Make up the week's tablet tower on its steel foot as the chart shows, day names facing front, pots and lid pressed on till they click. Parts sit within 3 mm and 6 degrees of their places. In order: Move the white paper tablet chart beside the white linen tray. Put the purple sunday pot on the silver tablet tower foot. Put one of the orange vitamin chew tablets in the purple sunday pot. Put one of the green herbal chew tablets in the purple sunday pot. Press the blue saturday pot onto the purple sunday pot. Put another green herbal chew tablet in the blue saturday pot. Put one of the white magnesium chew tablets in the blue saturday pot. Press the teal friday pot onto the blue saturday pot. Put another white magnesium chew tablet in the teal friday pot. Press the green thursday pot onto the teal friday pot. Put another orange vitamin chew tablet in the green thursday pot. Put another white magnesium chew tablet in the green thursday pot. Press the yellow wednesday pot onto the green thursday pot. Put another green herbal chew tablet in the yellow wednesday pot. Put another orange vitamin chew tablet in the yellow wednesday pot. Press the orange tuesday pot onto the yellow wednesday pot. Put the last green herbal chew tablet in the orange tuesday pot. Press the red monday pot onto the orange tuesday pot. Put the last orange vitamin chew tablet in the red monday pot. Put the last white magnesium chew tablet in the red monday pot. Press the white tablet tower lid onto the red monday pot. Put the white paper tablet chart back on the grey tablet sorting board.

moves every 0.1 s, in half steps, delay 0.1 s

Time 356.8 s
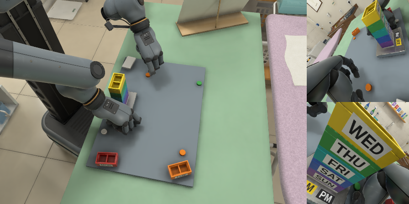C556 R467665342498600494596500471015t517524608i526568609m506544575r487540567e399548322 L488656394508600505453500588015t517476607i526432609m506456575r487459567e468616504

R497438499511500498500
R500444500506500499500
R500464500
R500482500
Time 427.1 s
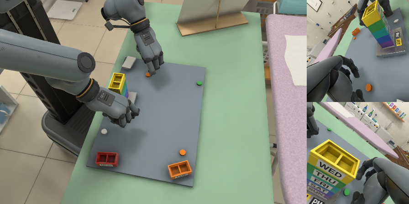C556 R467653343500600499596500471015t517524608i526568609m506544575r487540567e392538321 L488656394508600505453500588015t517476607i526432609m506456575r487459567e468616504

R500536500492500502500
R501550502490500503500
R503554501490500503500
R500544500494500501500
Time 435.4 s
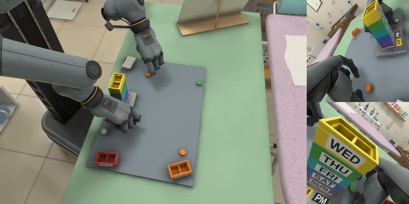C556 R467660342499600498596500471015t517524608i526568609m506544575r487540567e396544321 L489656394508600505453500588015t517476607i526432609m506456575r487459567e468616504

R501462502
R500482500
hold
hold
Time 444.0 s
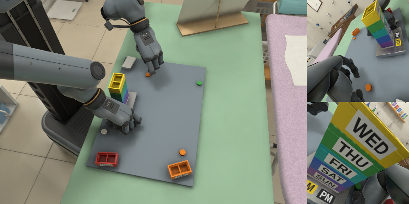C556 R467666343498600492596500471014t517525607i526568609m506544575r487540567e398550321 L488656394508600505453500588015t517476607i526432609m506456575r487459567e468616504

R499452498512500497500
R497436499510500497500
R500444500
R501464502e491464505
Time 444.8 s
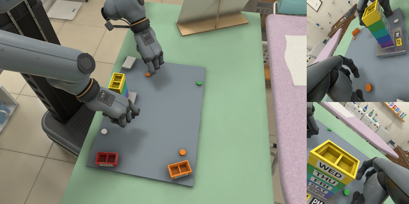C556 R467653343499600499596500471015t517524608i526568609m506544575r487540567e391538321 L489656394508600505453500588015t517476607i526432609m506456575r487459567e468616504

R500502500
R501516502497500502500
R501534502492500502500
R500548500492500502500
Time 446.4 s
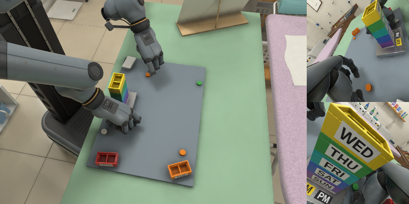C556 R467663343499600496596500471015t517524608i526568609m506544575r487540567e396548320 L489656394508600505453500588015t517476607i526432609m506456575r487459567e468616504

R500444500
R500464500503500501500
R500482500
hold
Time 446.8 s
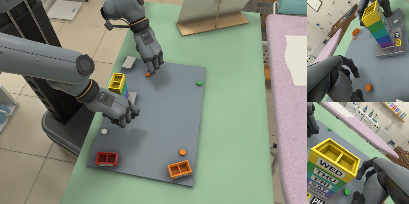C556 R467653343500600500596500471015t517524608i526568609m506544575r487540567e391540320 L488656394508600505453500588015t517476607i526432609m506456575r487459567e468616504

hold
hold
R500518500496500500500e515510503
R501536502492500502500
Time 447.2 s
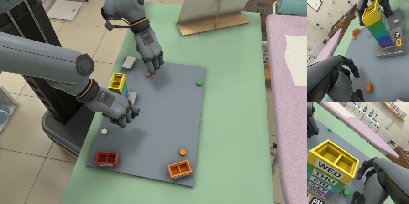C556 R467653342500600500596500471015t517524608i526568609m506544575r487540567e391539320 L488656394508600505453500588015t517476607i526432609m506456575r487459567e468616504

R501550502490500503500
R501554502489500502500
R501544502491500501500
R498528501494500501500
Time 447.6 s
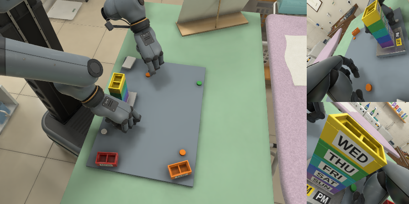C556 R467664343498600493596500472015t517524608i526568609m506544575r487540567e396546321 L489656394508600505453500588015t517476607i526432609m506456575r487459567e468616504

R500518500
R500514500
hold
hold
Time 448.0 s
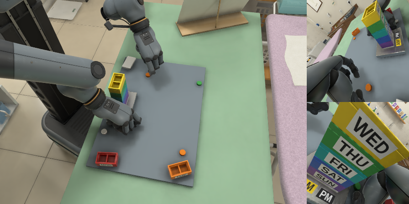C556 R467666343498600491596499472014t517525607i526568608m506544575r487540567e399549321 L488656395508600505453500588015t517476607i526432609m506456575r487459567e468616504

hold
R497494499506500499500
R497476499511500498500
R499452498512500497500
R499436498511500498500
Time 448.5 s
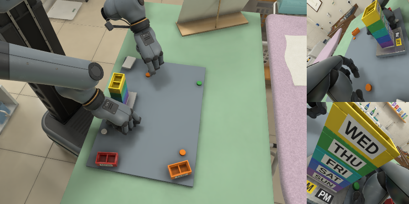C556 R467665343498600495596500472015t517524608i526568609m506544575r487540567e396548320 L488656394508600505453500588015t517476607i526432609m506456575r487459567e468616504

R500444500506500499500
R500464500
R500484500
hold
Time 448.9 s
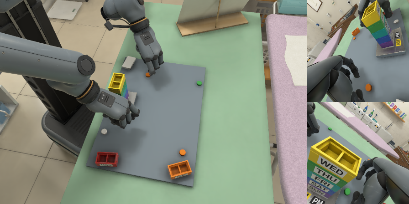C556 R467653343500600500596500472015t517524608i526568609m506544575r487540567e391539320 L488656394508600505453500588015t517476607i526432609m506456575r487459567e468616504

R500500500
hold
R500502500
R501516502497500502500
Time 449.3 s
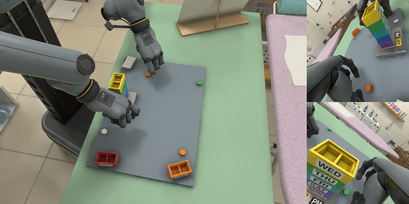C556 R467653342500600500596500472015t517524608i526568609m506544575r487540567e391539321 L488656394508600505453500588015t517476607i526432609m506456575r487459567e468616504

R501534502492500502500
R501548502490500503500e530532503
R501552502492502502500e531536505
R499542503493502500500
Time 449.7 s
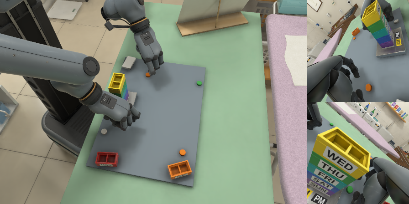C556 R467659342498600495596501472015t517524608i526568609m506544575r487540567e395543321 L488656394508600505453500588015t517476607i526432609m506456575r487459567e468616504

R498528501495500499500
R500518500
R500514500498500501500
R498508501
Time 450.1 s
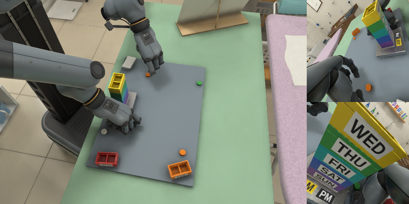C556 R467666343498600492596500471015t517524608i526568609m506544575r487540567e398549321 L488656394508600505453500588015t517476607i526432609m506456575r487459567e468616504

R498508501
hold
hold
R497492499506500499500
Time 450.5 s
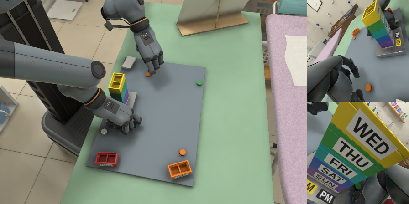C556 R467666343498600491596500471014t517525607i526568608m506544575r487540567e399549321 L488656394508600505453500588015t517476607i526432609m506456575r487459567e468616504

R497474499511500498500
R501450497512500497500
R499438498512500497500
R498446501
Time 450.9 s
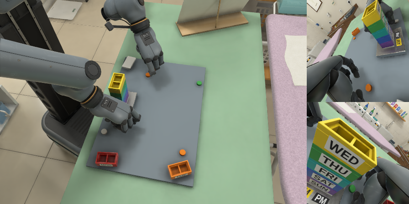C556 R467659342499600499596500471015t517524608i526568609m506544575r487540567e395545320 L489656394508600505453500588015t517476607i526432609m506456575r487459567e468616504

R500464500
R500482500
hold
hold
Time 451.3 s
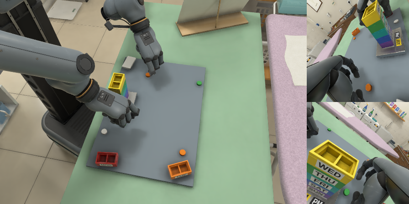C556 R467653343499600500596501471015t517524608i526568609m506544575r487540567e391538321 L488656394508600505453500588015t517476607i526432609m506456575r487459567e468616504

hold
R501516502496500500500
R503536501491500501500
R500550500489500502500
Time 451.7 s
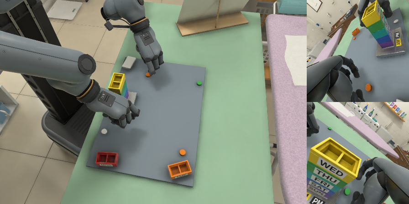C556 R467655343499600498596500471015t517524608i526568609m506544575r487540567e392539321 L488656394508600505453500588015t517476607i526432609m506456575r487459567e468616504

R500554500490500503500e534534506
R501544502492500502500e529530506
R501530502494500501500
R500520500
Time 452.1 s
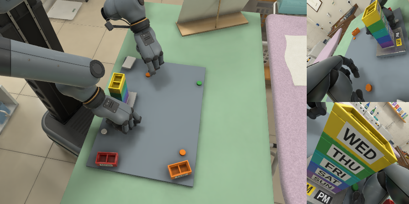C556 R467665343497600492596500471015t517524608i526568609m506544575r487540567e398547321 L489656394508600505453500588015t517476607i526432609m506456575r487459567e468616504

R498514501
R497510499
hold
hold
R497494499504500500500
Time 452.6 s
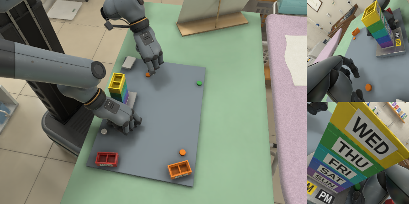C556 R467666342498600491596500471014t517525607i526568608m506544575r487540567e399549322 L488656395508600505453500588015t517476607i526432609m506456575r487459567e468616504

R497476499511500498500i500500501
R501452497512498497500
R499438498510498497500
R498444501506500499500
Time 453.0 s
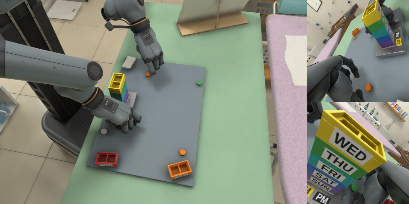C556 R467662342499600497596500471015t517524608i526568609m506544575r487540567e395545321 L489656394508600505453500588015t517476607i526432609m506456575r487459567e468616504

R499462503
R500482500
R502496499500500500500
hold
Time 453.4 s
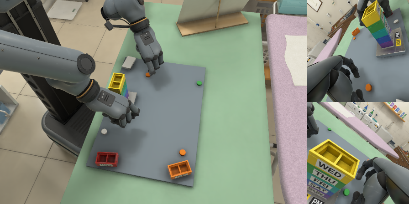C556 R467653343499600500596501471015t517524608i526568609m506544575r487540567e392538321 L488656394508600505453500588015t517476607i526432609m506456575r487459567e468616504

R500500500
R499502503
R499516503496500500500
R501532502492500502500
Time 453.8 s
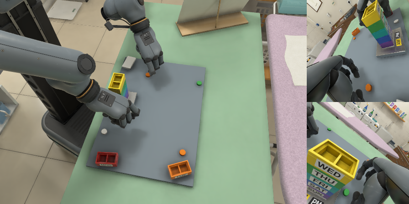C556 R467653342500600500596500471015t517524608i526568609m506544575r487540567e392538321 L488656394508600505453500588015t517476607i526432609m506456575r487459567e468616504

R500548500490500503500
R500554500490500503500e530538503
R501544502492500502500e526528505
R501528502
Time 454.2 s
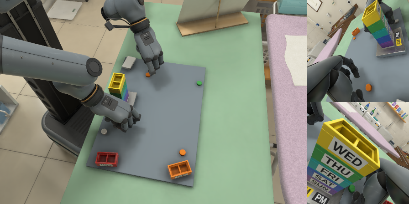C556 R467662342497600493596501471015t517524608i526568609m506544575r487540567e397545321 L488656394508600505453500588015t517476607i526432609m506456575r487459567e468616504

R498518501497500499500
R497514499
R497510499
hold
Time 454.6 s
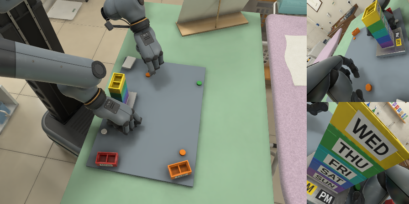C556 R467666343498600491596500471015t517524608i526568609m506544575r487540567e399549322 L488656394508600505453500588015t517476607i526432609m506456575r487459567e468616504

hold
R497494499504500500500
R497476499511500498500
R501450497512500497500
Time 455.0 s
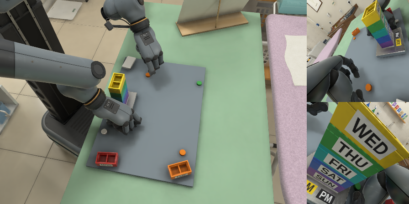C556 R467666343498600492596500471015t517524608i526568609m506544575r487540567e398548321 L488656394508600505453500588015t517476607i526432609m506456575r487459567e468616504

R499438498511500498500
R498446501506500499500
R499462503
R502482499
